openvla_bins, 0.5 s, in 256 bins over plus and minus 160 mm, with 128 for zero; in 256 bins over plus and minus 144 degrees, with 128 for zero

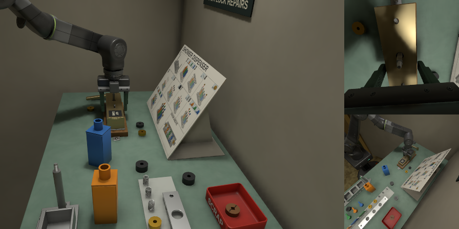R -217 -26 1003, -8 89 45, 97 -4 24, 71. Camera 498, 8 -89 -45

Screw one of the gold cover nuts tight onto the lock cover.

109 92 101 128 122 125 164
